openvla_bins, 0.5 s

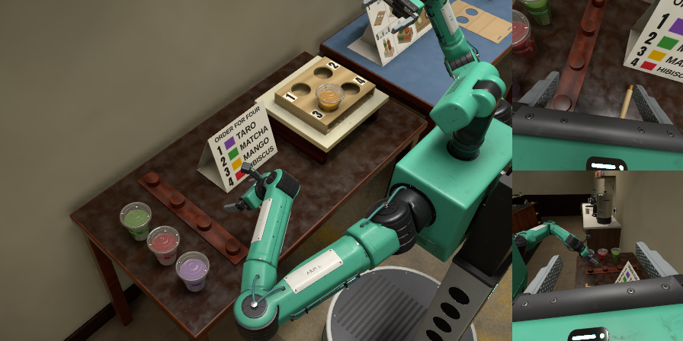R 356 -441 1616, -77 53 -35, -63 -69 35, 110. L -45 73 1674, -55 15 82, 59 -62 52, 110. Base. Camera 1526, 0 -64 -77

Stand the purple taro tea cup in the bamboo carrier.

128 128 128 128 128 128 255 72 200 94 128 116 110 255 128 128 128
